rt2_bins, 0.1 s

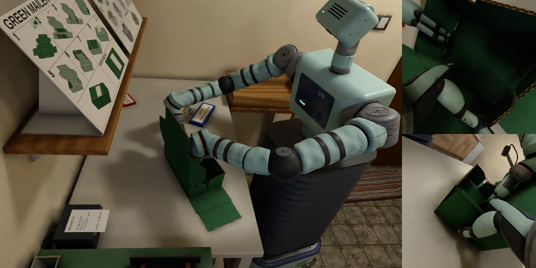R 526 -178 24, 3 9 -100, -6 99 9, 38, tips 16 30 105, 18 80 105, 3 81 105. L 554 16 33, 17 48 -86, -19 87 45, 81, tips 15 31 88, 18 -110 90, 4 -111 91. Base. Camera 776 649 824, -29 -72 -64, -95 31 8

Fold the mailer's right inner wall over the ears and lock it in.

0 128 128 128 128 128 128 194 128 130 127 128 128 128 128 128 128 128 128 128 128 128 128 0 128 128 128 128 128 128 128 128 128 128 128 128
